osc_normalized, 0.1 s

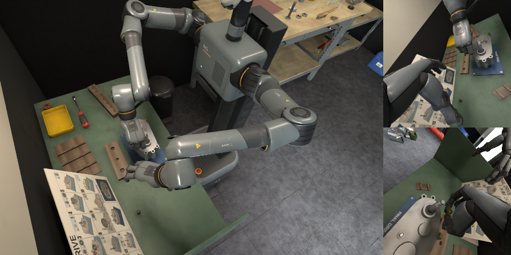R 553 118 978, 5 -8 -100, 10 99 -8, 0, tips 17 36 108, 24 52 109, 6 44 68, -13 41 61. L 587 319 1069, -1 0 -100, -57 82 0, 96, tips 17 22 117, 30 -115 118, 6 -116 119, -19 -116 116. Base. Camera 689 599 1807, -37 -44 -82, -85 52 10

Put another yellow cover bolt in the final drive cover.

[-0.024, 0.078, -0.009, -0.002, -0.011, 0.034, 0.99, 0.000, 0.000, 0.000, 0.000, 0.000, 0.000, 0.000, 0.000, 0.000, 0.000, 0.000, 0.000, 0.000, 0.000, 0.000, 0.000, 0.000, 0.000, -1.00, 0.000, 0.000, 0.000, 0.000, 0.000, 0.000, 0.000, 0.000, 0.000, 0.000, 0.000, 0.000, 0.000, 0.000, 0.000]
